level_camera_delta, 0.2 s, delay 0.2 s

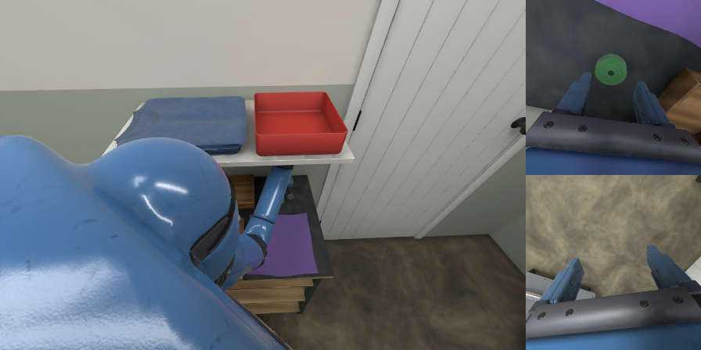R 627 784 -88, 0 100 0, -62 0 78, 94. L 67 728 592, -3 98 18, -99 0 -16, 63. Head 52 46. Camera 776, 0 72 70, 100 0 0

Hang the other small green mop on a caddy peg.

R500500500 L506501499500501499500 E499500
